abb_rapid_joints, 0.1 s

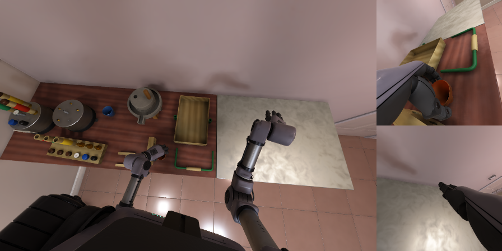R joints 11 0 111 -18 -89 25, 504 -319 1088, 0 0 -100, 87 -49 0, 29, tips 55 104 74, 30 143 97, 5 154 102, -20 143 101, -44 120 89. L joints -36 1 120 28 -57 -49, 234 202 879, 0 0 -100, -77 64 0, 64, tips 15 -7 124, 24 -84 125, 5 -86 125, -14 -86 121, -35 -81 111. Torso joints 718. Base. Camera 210 13 1722, 30 8 -95, 26 -97 0
T_ROB_R: MoveAbsJ [11.3,-0.3,110.7,-17.5,-88.7,24.7], vmax, fine, tool0;
T_ROB_R: g_MoveTo 29.3;
T_ROB_R: Set_thumb [55.4,103.8,74.4];
T_ROB_R: Set_index [30.2,142.8,97.3];
T_ROB_R: Set_middle [5.0,153.6,101.6];
T_ROB_R: Set_ring [-19.8,142.5,100.6];
T_ROB_R: Set_little [-43.7,119.6,88.6];
T_ROB_L: MoveAbsJ [-36.1,0.6,120.2,27.7,-57.0,-48.9], vmax, fine, tool0;
T_ROB_L: g_MoveTo 63.7;
T_ROB_L: Set_thumb [15.0,-6.5,124.4];
T_ROB_L: Set_index [23.9,-84.4,125.3];
T_ROB_L: Set_middle [5.0,-86.1,125.4];
T_ROB_L: Set_ring [-14.3,-86.2,121.4];
T_ROB_L: Set_little [-35.1,-80.5,111.3];
Set_torso [718.0];
Set_base [0.0,0.0,0.0];

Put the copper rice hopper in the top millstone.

T_ROB_R: Set_thumb [55.5,103.8,74.3];
T_ROB_R: Set_index [30.3,142.7,97.5];
T_ROB_R: Set_middle [5.0,153.2,101.9];
T_ROB_R: Set_ring [-19.8,144.9,97.3];
T_ROB_R: Set_little [-44.3,122.1,85.3];
T_ROB_L: g_MoveTo 56.0;
T_ROB_L: Set_thumb [15.0,-10.4,124.4];
T_ROB_L: Set_index [23.4,-79.4,125.3];
T_ROB_L: Set_middle [5.0,-81.1,125.4];
T_ROB_L: Set_ring [-14.3,-81.2,121.5];
T_ROB_L: Set_little [-35.9,-84.3,109.2];
